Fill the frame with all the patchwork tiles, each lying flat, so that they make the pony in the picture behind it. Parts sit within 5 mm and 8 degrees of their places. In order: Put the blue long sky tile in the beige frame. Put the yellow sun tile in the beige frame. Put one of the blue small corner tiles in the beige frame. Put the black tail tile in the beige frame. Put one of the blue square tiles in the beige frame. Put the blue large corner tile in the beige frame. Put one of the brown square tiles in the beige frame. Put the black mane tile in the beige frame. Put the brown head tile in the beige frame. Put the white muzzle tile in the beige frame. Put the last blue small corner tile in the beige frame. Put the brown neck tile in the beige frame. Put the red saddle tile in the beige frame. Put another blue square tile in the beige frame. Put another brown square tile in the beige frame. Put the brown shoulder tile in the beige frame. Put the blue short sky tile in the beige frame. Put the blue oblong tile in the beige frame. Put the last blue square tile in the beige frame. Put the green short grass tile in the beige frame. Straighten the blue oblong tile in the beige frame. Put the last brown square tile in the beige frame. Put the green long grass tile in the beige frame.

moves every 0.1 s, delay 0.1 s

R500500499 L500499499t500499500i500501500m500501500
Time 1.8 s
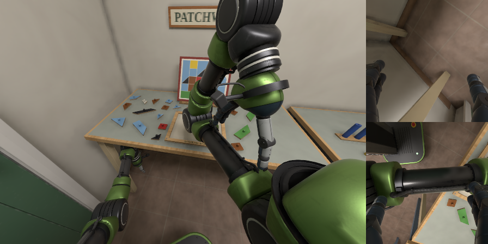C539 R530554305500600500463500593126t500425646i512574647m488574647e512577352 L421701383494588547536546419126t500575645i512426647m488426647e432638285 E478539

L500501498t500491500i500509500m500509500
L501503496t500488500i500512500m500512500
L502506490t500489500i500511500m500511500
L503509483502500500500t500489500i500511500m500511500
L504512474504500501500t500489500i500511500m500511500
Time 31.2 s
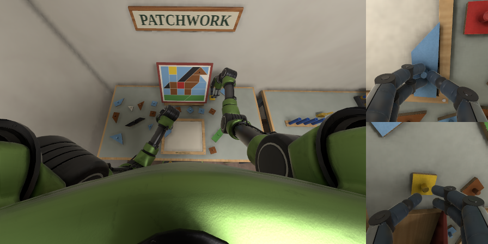C568 R557711392487596474525478406014t500484646i512515646m488515646e558641304 L470710325510599496402511515000t500508645i512489647m488494645e441656247 E498569

R500507499t500505500i500494500m500494500
Rt500505500i500497500m500494500
Rt500499500i500499499m500495500
Rt500501500i500496499m500499500
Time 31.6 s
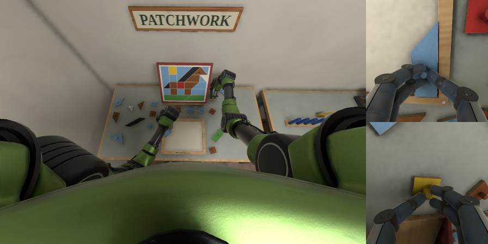C568 R557714392487596475525478406004t500490646i512513648m488509647e558640305 L470712325511599496402511515000t500508645i512489647m488494645e441656248 E498569

Rt500504498i500493497m500498498 L500500499
Rt500505498m500497498
hold
Ri500493498
R500495498 L500500499t500499499i500502499
R500485498501500501500 L500501499t500499500i500501500
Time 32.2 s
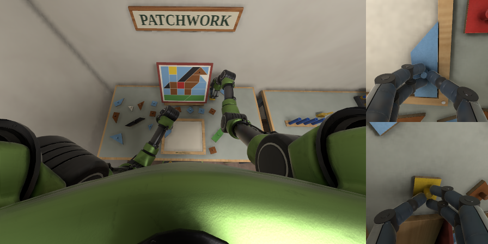C568 R557714392487596475525479406001t500491645i512513647m488505645e558640305 L470712325511599496402511515000t500508645i512489647m488494645e441656248 E498569

R501473495503499504500 Lt500502500i500499500m500498500
R502463488506498507500t500502500i500494498m500501501 Lt500503500i500497500m500497500
R502465473509492509500 Lt500505500i500496500m500495500
R499475455510483510500t500503499 L499499499t500508501i500494500m500492501
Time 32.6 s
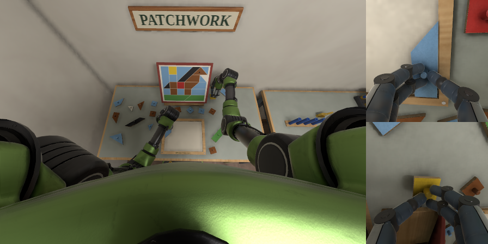C568 R557707390484596478526482405001t500491645i512513648m488505645e559643301 L470712325511599496402511515002t500509645i512487647m488493645e441656247 E498569

R488487438509471508500 L499494499t500508500i500496499m500491501
R472496429507460504500t500505498i500494498m500499499 L499488499t500508501i500500499m500494501
R451500431504454500500i500493498 L496481493500502500500t500503500m500498501
R431502442501452497500 L491477483500506499500t500499500
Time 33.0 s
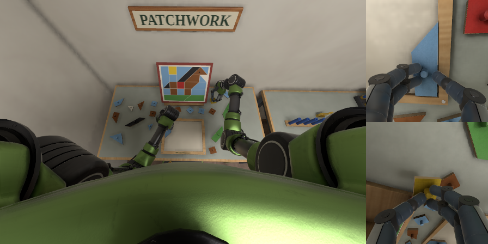C568 R555701377480597484547495412001t500490645i512512648m488506646e558651283 L469711325510599496402511515016t500517645i512482647m488485646e441656248 E498569

R418502454499454496500 L482479466500512499500i500501500
R411503463497457495500i500493497 L473486450501517499500
R409503466497460495500 L467493437501522499500
R409503466497462495500 L464498431501524499500
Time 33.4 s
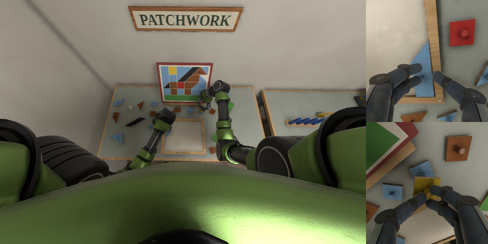C568 R530702356496597478588493453000t500491645i512512648m488505645e551653274 L465704316511599495404512526016t500517645i512484646m488484647e436655238 E498569

R411502461498463496500 L464500431500524499500
R414501455499463496500 L466502433500523500500
R423502453500466497500 L472504445500519500500
R436504456502471496500 L481507462500513500500
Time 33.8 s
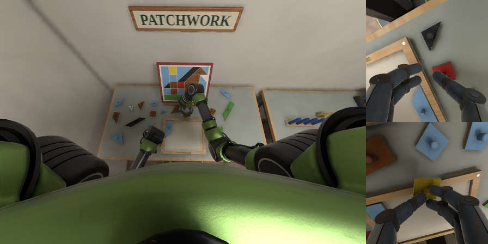C568 R501703345512597477599486495000t500491645i512512647m488505645e544653276 L453704294510599493415512551016t500517645i512484646m488484647e423646212 E498569

R454508467503479496500 L490508479501507499500
R471513480503488496500 L497508491
R486515490502494497500 L500506497500501500500
R495514496501498498500t500503499i500494498m500501501
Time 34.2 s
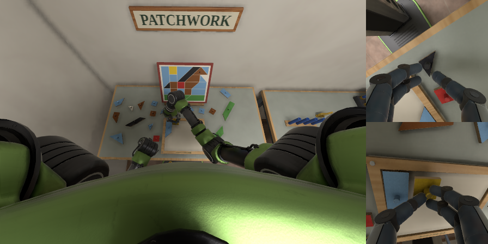C568 R483705333523596485596480522000t500491645i512512647m488505645e538652275 L448706284510599493422512561016t500517645i512484646m488484647e418639201 E498569

R499510498
hold
L501500499
hold
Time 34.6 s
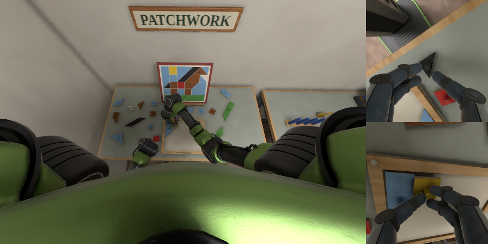C568 R482709332525596486595478523001t500491645i512512648m488506646e536652275 L448707284510599492422513561016t500517645i512484646m488484647e418639201 E498569

hold
hold
hold
R502500500 L501499500
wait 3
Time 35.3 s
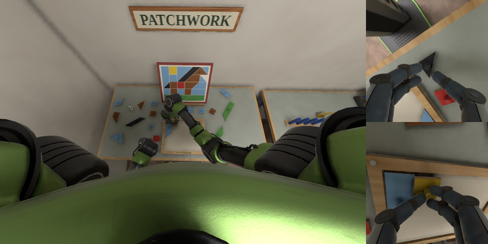C568 R482709332525596486595478523001t500491645i512512648m488506646e537652275 L448707284510599492422513561016t500517645i512484646m488484647e418639201 E498569

R502499500
R503499501501501500500 L501500499
R503500501
R502501500
R502504500
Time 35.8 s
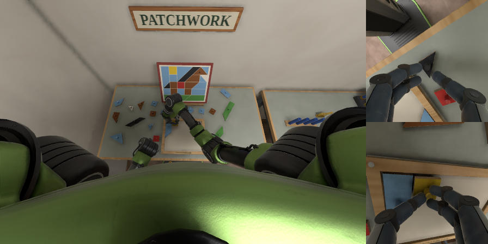C568 R482709333525596487595478522001t500491645i512512648m488506646e537652275 L448707284510599492422513561016t500517645i512484646m488484647e418639201 E498569

R501505500
R500506500
R499505500
hold
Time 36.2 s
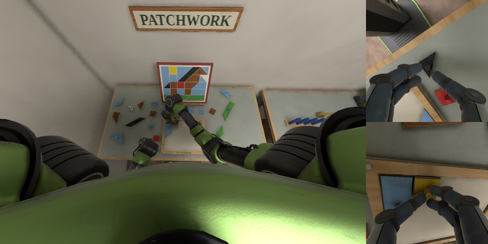C568 R483711333525596487595478522001t500491645i512512648m488506646e537652275 L448707284510599492422513561016t500517645i512484646m488484647e418639201 E498569

R500501500
hold
hold
hold
R501500499t500502499i500497499
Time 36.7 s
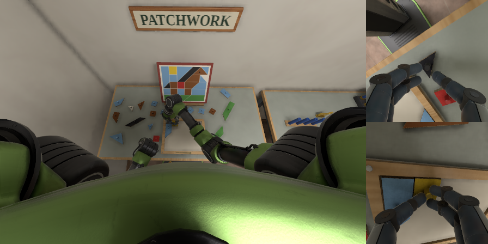C568 R482712333525596487595478522001t500491645i512512648m488506646e537652275 L448707284510599492422513561016t500517645i512484646m488484647e418639201 E498569

R501501499t500500501i500499500
Rt500498500i500502500m500502500
Rt500497500i500503500m500503500
R501500499t500495500i500504500m500505500
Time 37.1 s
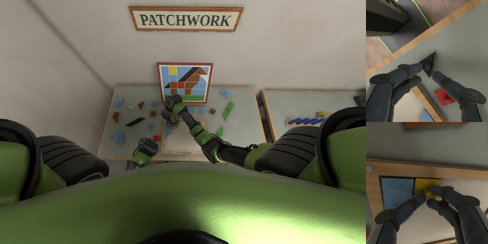C568 R482712333525596487595478522003t500490645i512514648m488506646e537652275 L448707284510599492422513561016t500517645i512484646m488484647e418639201 E498569

R501498499t500493500i500505499m500508500
R500492499t500492500i500501499
R499485501501499500500t500493500
R490479510502494501500t500498501m500503501
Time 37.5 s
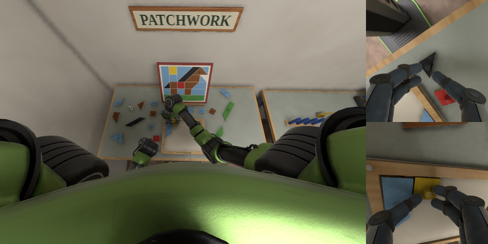C568 R482711333525596487595478522016t500483645i512517647m488514646e537652275 L448707284510599492422513561016t500517645i512484646m488484647e418639201 E498569

R480477522504488504500t500501501i500499500
R468482535505482506500t500502500
R459490544507477508500
R455497548507475510500
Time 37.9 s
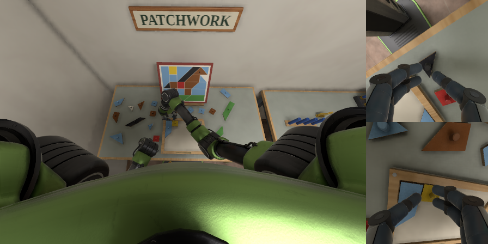C568 R475704341522597495592481535016t500483646i512517647m488516647e532650280 L448707284510599492422512561016t500517645i512484646m488484647e418639202 E498569

R456502547507475510500
R466505537505481509500
R479508524503487506500
R490508511
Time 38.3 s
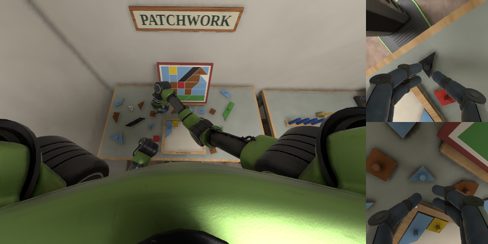C568 R461705356512599506581487557016t500483645i512516647m488516647e522641293 L448708284510599492422513561016t500517645i512484646m488484647e418639201 E498569

R497506504
hold
R501501500
hold
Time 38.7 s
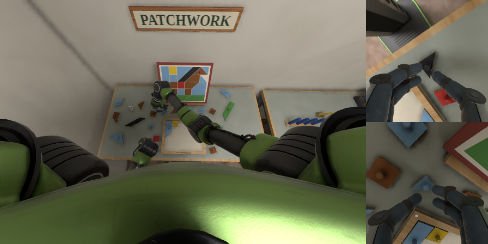C568 R459707358510599507579488560016t500483645i512516647m488516647e520638297 L448707284510599492422512561016t500517645i512484646m488484647e418639201 E498569

hold
hold
R501504499
R501510499
R501515499
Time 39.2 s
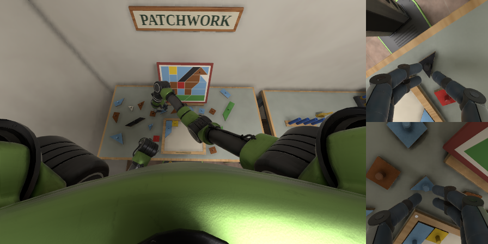C568 R459708358510599507579488560016t500483645i512516647m488516647e520638297 L448707284510599492422513561016t500517645i512484646m488484647e418639201 E498569

R501516499t500504500i500495500m500495500
R501513499t500505500i500494500
R501509499i500494500m500494500
R501505499t500505500i500494500m500494500
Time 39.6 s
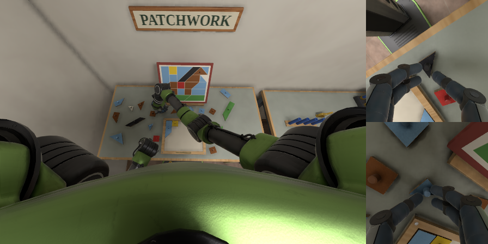C568 R459713358510599507579488560010t500486645i512513647m488513647e519638298 L448707284510599492422513561016t500517645i512484646m488484647e418639201 E498569

R501502499t500499500i500499499m500494499
Rt500501500i500497499m500497500
Rt500503499i500495498m500498499
Rt500505499i500493498m500498499
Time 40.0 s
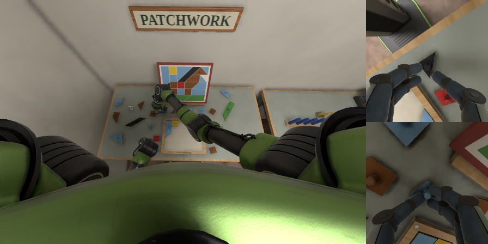C568 R459714358510599507579488560004t500488645i512512647m488507647e519637298 L448707284510599492422513561016t500517645i512484646m488484647e418639201 E498569

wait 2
R502491499
R503480499501501500500
R509468496501504500500
R520465492500510500500
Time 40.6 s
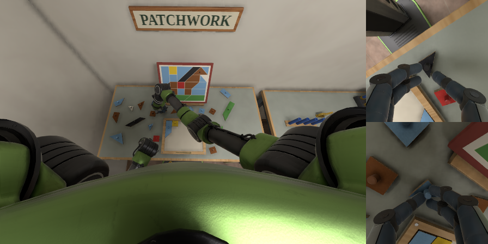C568 R459712358510599507580488559002t500489645i512511648m488505646e519638297 L448707284510599492422513561016t500517645i512484646m488484647e418639201 E498569

R539473485500520500500t500503498
R558485479500530500500t500504498
R573494473500538500500
R581498470499542500500
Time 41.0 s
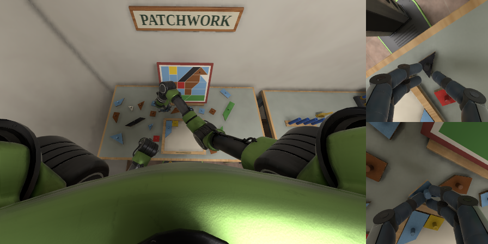C568 R470703355511599506589488543002t500489645i512511648m488505646e529646288 L448707284510599492422513561016t500517645i512484646m488484647e418639201 E498569

R584499469499543500500
R585500469499544500500
R585500469500544500500
R584501470500544499500
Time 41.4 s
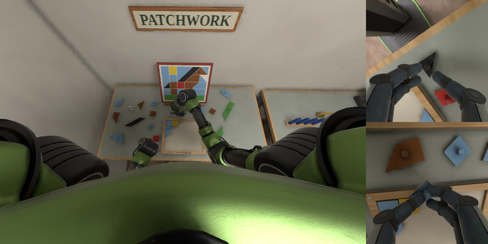C568 R496702345511599499599489497001t500489645i512511648m488505646e545655268 L448707284510599492422513561016t500517645i512484646m488484647e418639201 E498569

R576503473500540499500
R564507477500533499500
R544512484500523499500
R526516491500513499500
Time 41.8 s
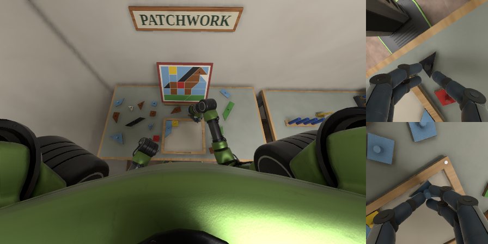C568 R522703336509599494587489452001t500489645i512511648m488505646e554656248 L448707284510599492422513561016t500517645i512484646m488484647e418639202 E498569

R511516496500506499500
R504513499t500502500i500494498m500501500
R501508500
Rt500502499
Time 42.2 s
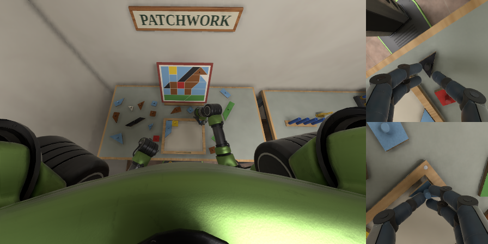C568 R529708334509599492581488442002t500489645i512511648m488505646e555655243 L448707284510599492422512561016t500517645i512484646m488484647e418639202 E498569

hold
hold
hold
R499501500 L501502500
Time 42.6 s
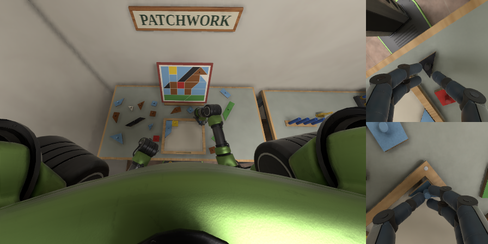C568 R529709334509599493581488442003t500488645i512511647m488506646e555655243 L448707284510599492422512561016t500517645i512484646m488484647e418639202 E498569

L502505500
R499502500500499500500 L503509501
R499502500 L503512501
R499504500 L502513500
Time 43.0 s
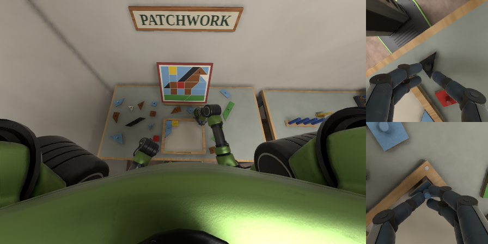C568 R528709334509599493581488442003t500488645i512511647m488506646e555655243 L448709284510599492422512561016t500517645i512484646m488484647e418639202 E498569

R500505500 L501513500t500496500i500503500m500505500
R501506501 L500511499i500504500
R501505501 L500509499t500496500i500504500m500506499
R501503501 Lt500495500i500504500m500506499
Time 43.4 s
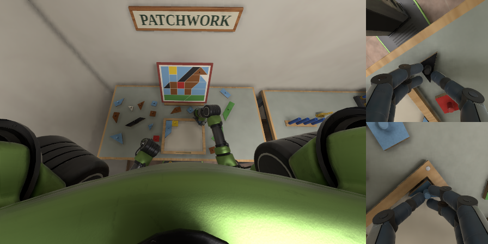C568 R528711334510599493581488443003t500488645i512511647m488506646e555655244 L449713285510599492422512561010t500514645i512486646m488487647e418640203 E498569

Li500504500m500505500
Lt500501500i500499500m500504500
Lt500499499i500501499m500499500
Lt500495498i500504498m500501499
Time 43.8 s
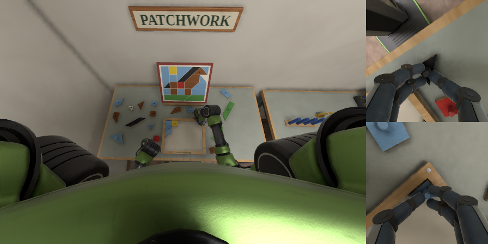C568 R528712334509599493581488443003t500488645i512511647m488506646e555655244 L449715285510599492422512561004t500512646i512488647m488493647e418640203 E498569

Lt500494498m500502499
Lt500497499i500504499m500501499
hold
R500501499t500502500i500498499 L500494500
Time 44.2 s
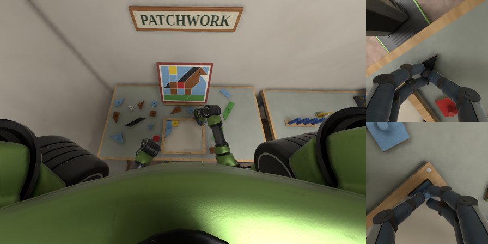C568 R528712334509599493581488443003t500488645i512511647m488506646e555655244 L449715284510599492422512561002t500510645i512487647m488494646e418640203 E498569

Rt500501500i500499500 L501484500
R500502499t500498500i500502500m500502500 L506473506
Rt500497500i500503500m500503500 L517466517
Rt500495500i500504500m500505500 L530469531500501500500
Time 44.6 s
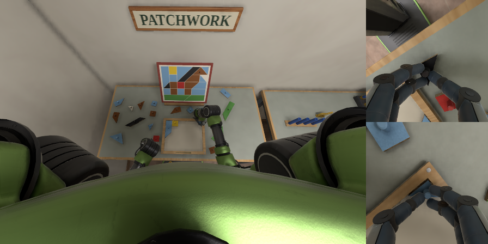C568 R528712334509599493581488443004t500488645i512512648m488506646e555655244 L449710285510599492422512561002t500510645i512487647m488494645e417640203 E498569

R501499500t500494500i500505499m500507500 L541479544
R501495501t500493500i500503499m500507500 L548492551
R501489501m500505501 L551502554
R502482511500503500500t500499501i500499500 L545508546500501500500
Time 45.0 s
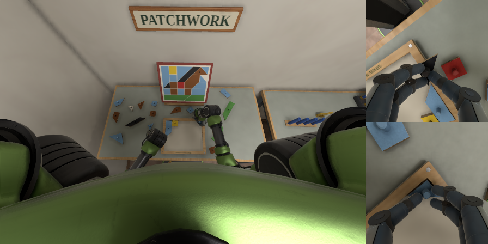C568 R528712334510599493581488443015t500483645i512516647m488513646e555655244 L461703298509599492422512562002t500510645i512487647m488494645e422648219 E498569

R505477528500507500500t500502501i500499500 L532513533
R509479547500511499500t500503500 L518515518
R511488560500513499500 L507514508
R511498560500513499500 L502510502
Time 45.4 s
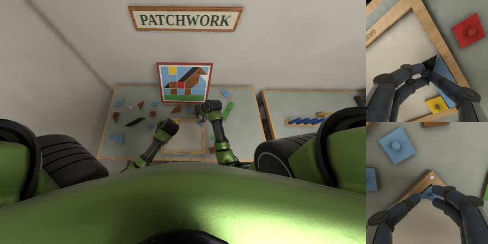C568 R530706342509599492577488438016t500482646i512516647m488515647e553656251 L473706310509599492423512563002t500510645i512487647m488494645e431654234 E498569

R509505548501511500500
R506507530501507500500
R503507513
R501505504
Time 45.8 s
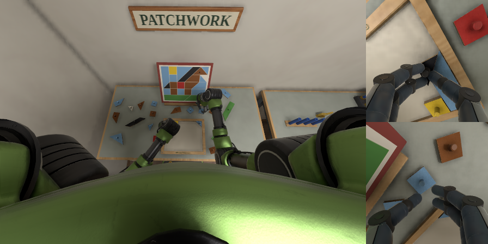C568 R533706358508599490569487429015t500483645i512516647m488515647e551655266 L474709311509599492423512563002t500510645i512487647m488494645e431654234 E498569

hold
hold
hold
hold
